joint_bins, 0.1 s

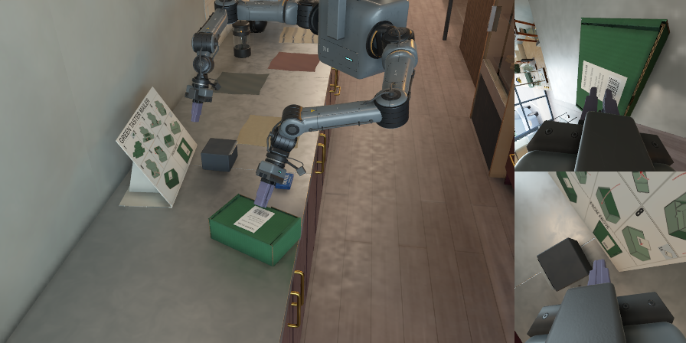R joints 94 47 -101 96 -59 -8 112, 598 -227 160, 37 18 -91, 43 -90 0, 0. L joints 75 46 -85 89 -59 -45 52, 654 324 119, 59 25 -77, -71 -29 -64, 14. Torso joints 511. Base. Camera 1310 1402 1063, -43 -72 -55, -84 54 -4

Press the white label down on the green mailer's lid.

128 128 128 128 128 128 128 109 131 129 132 134 117 128 136 147 128 128 128 128
